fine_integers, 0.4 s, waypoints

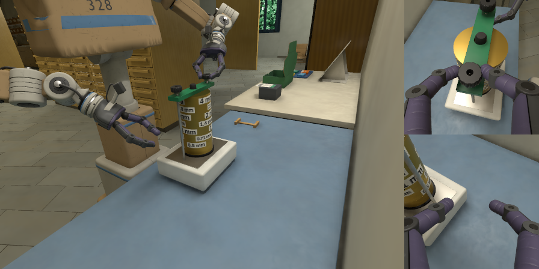R 376 -188 209, 69 44 -58, 53 -85 0, 46, tips 0 -32 146, 0 31 147. L 377 77 316, 20 -79 -58, -97 -25 0, 23, tips 0 18 145, 0 -21 146. Base. Camera 783 -530 461, -52 73 -44, 83 56 -6
37639,-18763,20941,-24799,-7156,-12867,4605,0,-3174,14593,0,3091,14652,37657,7726,31584,18823,-14628,9729,2272,0,1797,14492,0,-2135,14573,0,0,0

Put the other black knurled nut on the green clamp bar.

37629,-18762,20948,-24800,-7156,-12867,3898,0,-2774,14543,0,2441,14552,37661,7776,31263,18786,-14663,9711,865,0,1143,14239,0,-939,14122,-9,2,5
